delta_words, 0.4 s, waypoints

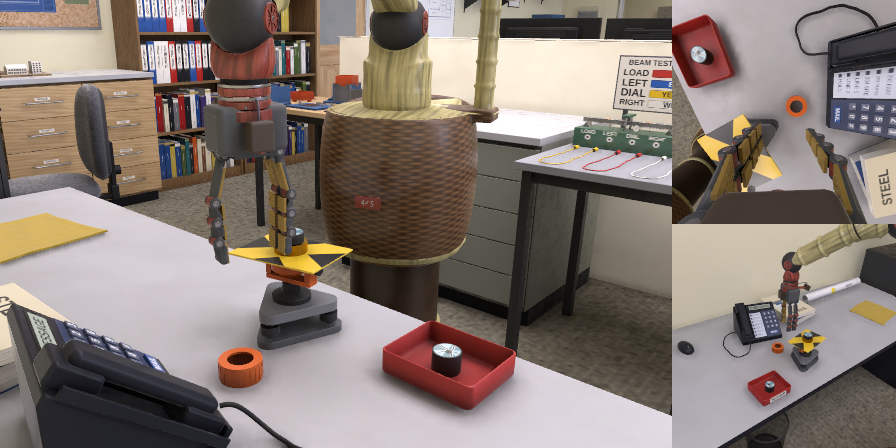R -109 265 747, 0 100 2, -84 1 -54, 70. Camera 441, 0 30 95, 100 0 0

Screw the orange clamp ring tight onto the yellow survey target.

R left 16 down 96 near 38 tipnear 1 ccw 6
